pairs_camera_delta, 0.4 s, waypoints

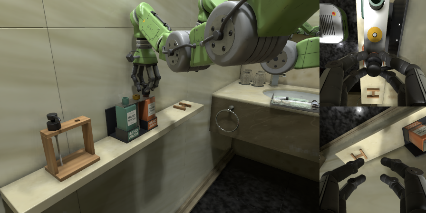R 128 -167 887, -22 81 54, -88 8 -47, 29, tips 18 -23 147, 18 23 147, -18 22 147, -18 -22 146. L -53 -73 820, 1 94 34, -79 -20 58, 18, tips 20 18 146, 18 -17 146, -18 -17 146, -18 18 146. Base. Camera 386, -1 -94 -35

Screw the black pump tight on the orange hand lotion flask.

R: position x=+0 y=+0 z=+0 rotation rx=+0.0 ry=+0.0 rz=-0.1 thumb thumb_x=+0 thumb_y=+0 thumb_z=+0 index index_x=+0 index_y=+0 index_z=+0 middle middle_x=+0 middle_y=-1 middle_z=-1 ring ring_x=+0 ring_y=+0 ring_z=+0 | L: position x=+0 y=-30 z=-10 rotation rx=+0.0 ry=-33.7 rz=-11.9 grip=+4 thumb thumb_x=-1 thumb_y=+2 thumb_z=+1 index index_x=+0 index_y=-2 index_z=+1 middle middle_x=+0 middle_y=-3 middle_z=+1 ring ring_x=+0 ring_y=+1 ring_z=+0 | base forward=+0 left=+0 turn_left=+0.0
